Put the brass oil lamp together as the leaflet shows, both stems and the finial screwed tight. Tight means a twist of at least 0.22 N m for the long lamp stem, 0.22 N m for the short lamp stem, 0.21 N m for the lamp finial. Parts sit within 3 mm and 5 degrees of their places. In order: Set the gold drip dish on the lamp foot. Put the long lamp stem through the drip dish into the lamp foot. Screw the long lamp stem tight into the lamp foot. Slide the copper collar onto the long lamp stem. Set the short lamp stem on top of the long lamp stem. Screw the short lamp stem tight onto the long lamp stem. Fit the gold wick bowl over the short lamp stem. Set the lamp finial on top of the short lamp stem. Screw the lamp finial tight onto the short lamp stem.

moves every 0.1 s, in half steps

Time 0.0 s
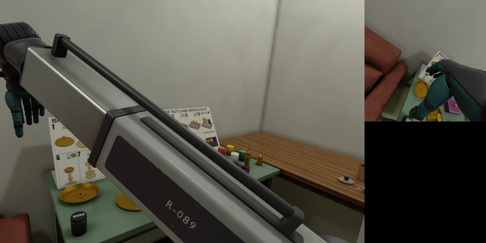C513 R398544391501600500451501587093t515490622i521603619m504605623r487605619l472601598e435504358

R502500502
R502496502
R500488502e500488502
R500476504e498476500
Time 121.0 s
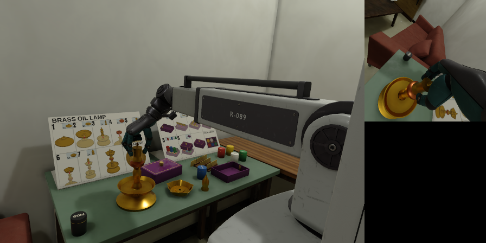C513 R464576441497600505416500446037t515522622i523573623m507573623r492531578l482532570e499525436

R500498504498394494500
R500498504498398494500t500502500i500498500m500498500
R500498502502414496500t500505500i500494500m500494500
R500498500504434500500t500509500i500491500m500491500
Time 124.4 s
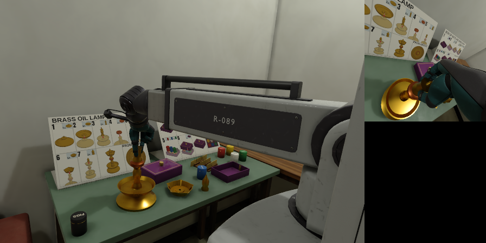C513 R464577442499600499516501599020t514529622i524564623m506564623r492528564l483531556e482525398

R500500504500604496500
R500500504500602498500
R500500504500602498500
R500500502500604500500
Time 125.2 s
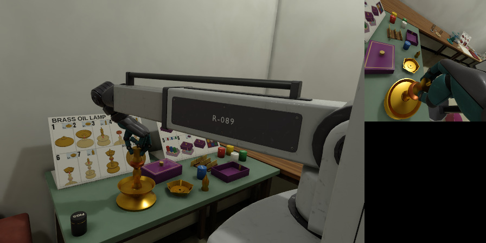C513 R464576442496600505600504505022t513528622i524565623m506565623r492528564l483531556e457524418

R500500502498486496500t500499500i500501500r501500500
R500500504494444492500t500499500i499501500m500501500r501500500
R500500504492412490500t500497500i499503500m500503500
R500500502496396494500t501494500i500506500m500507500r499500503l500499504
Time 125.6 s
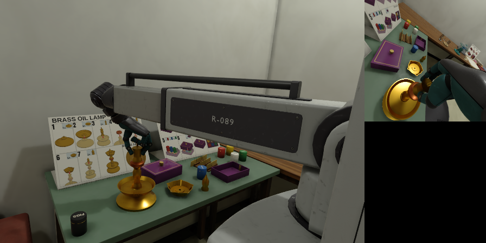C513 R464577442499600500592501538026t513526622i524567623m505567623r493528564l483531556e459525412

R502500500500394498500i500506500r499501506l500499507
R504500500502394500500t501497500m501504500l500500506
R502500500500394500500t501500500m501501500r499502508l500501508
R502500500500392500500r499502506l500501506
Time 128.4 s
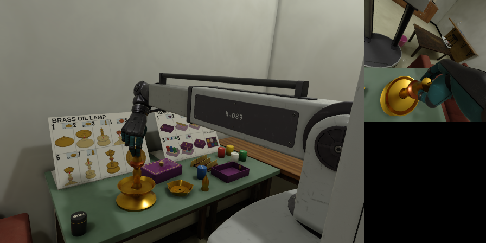C513 R464577442496600504489504401021t515530621i524566623m506566622r492530575l483531566e479524447

Rr500499496l501500496
Ri499492498m500494498r500499496l501499496
Rr500499496l500499496
R500500502500506500500r500499496
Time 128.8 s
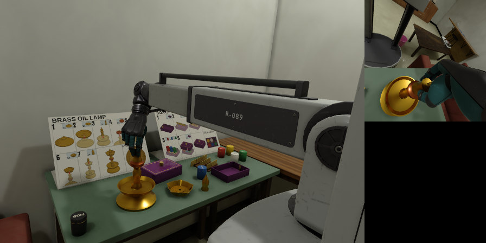C513 R464576441496600505489504401021t515529622i524566623m506565623r492529570l484530560e479524447

R500500502496530496500r500499496l500500498
R500500502492558496500r500500496l500501498
R500500502494580502500
R500500502500594506500t502513496r500500497
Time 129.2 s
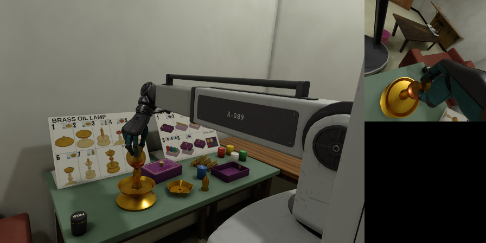C513 R464577441499600502453501412021t515530622i524566623m506565623r492529566l483531557e487525446

R502500500500600506500
R500500502496600506500r500500497
R500500502494602500500
R498500502492602496500
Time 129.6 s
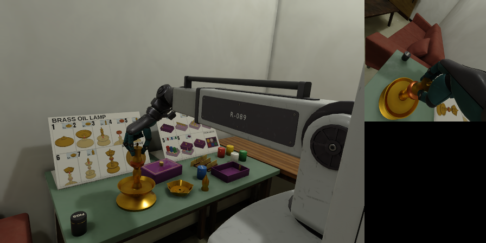C513 R464577441500600502405500468021t515530621i524566623m506565623r492528565l483531557e502525432

R498500502494600498500
R500500502498600500500
R500500502502600500500
R500500502502602500500
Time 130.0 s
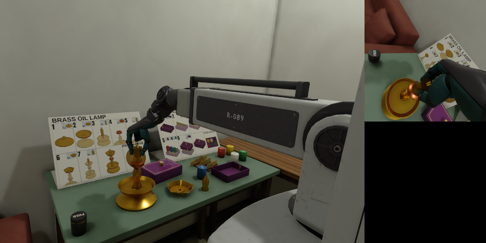C513 R464577441501600498409502541021t515529622i524566623m506565623r492528564l483531556e504525414

R500500502502602502500
R500502502502602500500
R500500502502602498500
R500500504502602498500
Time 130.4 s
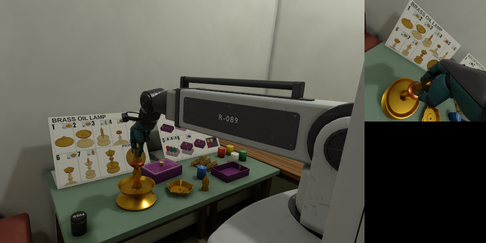C513 R464577441500600498462502592021t514529622i524566623m506565623r492528564l483531556e495525400

R500500504502602498500
R500500504502602498500
R500500504502602498500
R500500504500604496500
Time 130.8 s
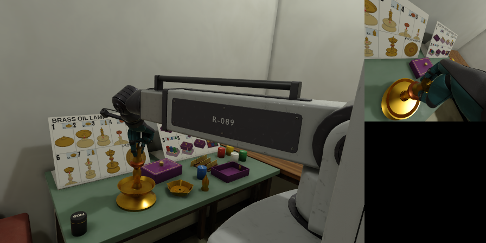C513 R464577442499600499534501594021t513529622i524565623m506565623r492528564l483531556e477525399

R502500504500604496500
R502500504500602498500
R502500502500602500500t506514496i499494499
R502500502500600502500
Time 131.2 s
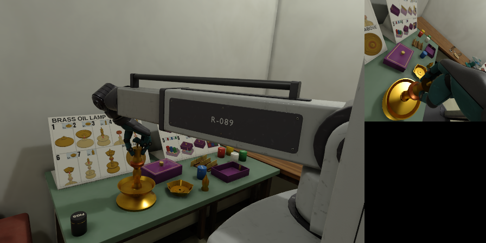C513 R464577442498600501589501545020t511529621i524564623m506565623r492528564l483531556e461525410

R502498502502584504500
R502498500504564506500t508514496
R502498500502536504500t511514496
hold
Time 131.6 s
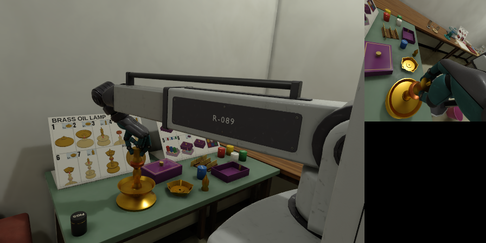C513 R464577442495600506600505500021t514530622i524565623m506566623r492528564l483531556e457524419

hold
Rt505513495m500493497
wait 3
R502498502500502500500
hold
hold
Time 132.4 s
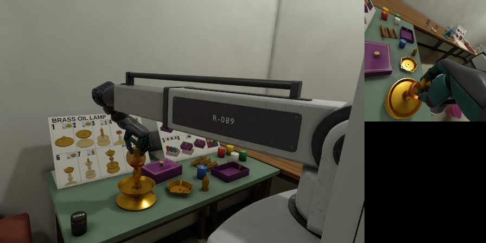C513 R464577442496600505600504499021t515529621i524565623m506566623r492528564l483531556e457524419

Rt502507498i499497499m500496499r500500499
Rt500501500i500501500m500501500r500500501l500500501
Rt500499500r499500500l500500499
Ri500501500m500501500r500500499l500500499
R502498502t501499500i500501500r500500499l501500500
Ri500501500m500501500l500500501
Rt500495500i500505500m500505500r500500501
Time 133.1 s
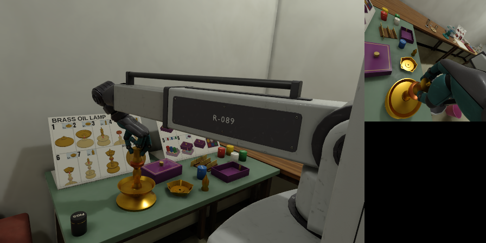C513 R464576442496600505600504499026t515527622i524567623m506568623r492528565l483531556e457524419

Rt500495500i500506500m500505500r500501505l500500506
Rr500501506l500500510
Rt500498500l500499508
Ri499501500r499501503l500501507
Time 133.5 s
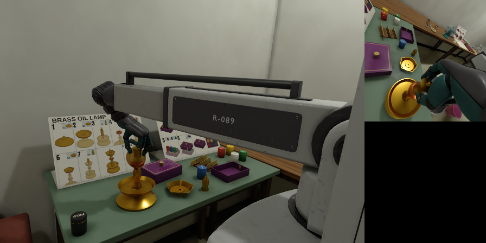C513 R464576442496600505600504499035t515522622i524573623m506573623r492529572l482530564e457524419

Rr499501503l500502504
R502500502498488498500r499501503l500502504
R502500502496464494500r500501503
R500500502494440492500r500501503
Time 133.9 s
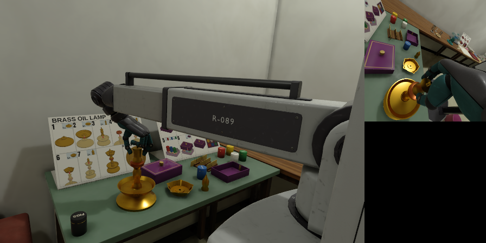C513 R464576442498600503599502516036t515522622i523573623m506573623r491531576l482532568e457524417

R500500502494422492500l500500502
R500500502498412494500
R502500502500410498500
R502500502500408500500l501500501
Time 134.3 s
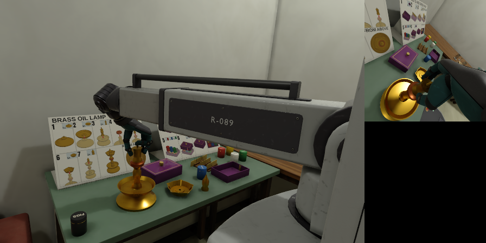C513 R464577442501600499570500572036t515522622i523573623m506573623r491532578l482532570e464525406

R502500500500408502500
R502500500500408502500
R502500502502408502500
R502500502502420502500t500503500i500497500m500497500
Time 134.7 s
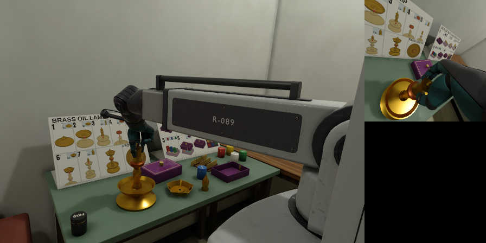C513 R464577442501600499510501600036t515522622i523573623m506573623r491532578l482532570e481525398

R502500502502442502500t500507500i500493500m500493500
R500500502500464502500t500510500i500490500m500490500
Rt500511500i500490499m500490500
Rt500505498i500498499m500499499r500499499
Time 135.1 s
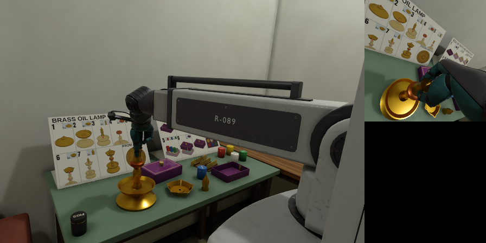C513 R464576442501600499488501599022t515528623i524565623m507565624r491532578l482532570e488525398

R502500502t501515494i499494498m499495497r500499496l501500497
Rt502524489i498490497m499490494l501499496
Rt502524490i498489497m499489495r500499496l502499496
R502498504500504500500t502525490i498487497m500488495r500499496l502500496
